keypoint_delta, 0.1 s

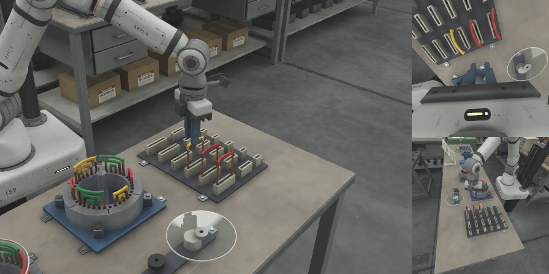R -17 646 1018, -1 100 1, 53 1 -85, 19. Camera 1675, 2 54 84, 100 -3 0

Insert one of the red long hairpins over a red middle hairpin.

R546505505497500495507499503
